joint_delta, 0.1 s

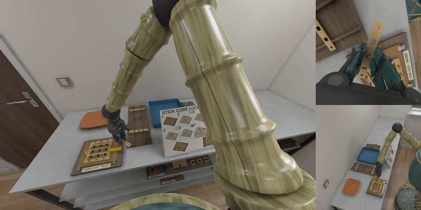R joints 138 -5 35 115 -36 -33 17, 584 93 934, 0 0 -100, -71 71 0, 21. Torso joints 637. Base. Camera 134 -23 1501, 77 -21 -60, -27 -96 0

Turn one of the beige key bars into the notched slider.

R506467503479547501568479 B500500500
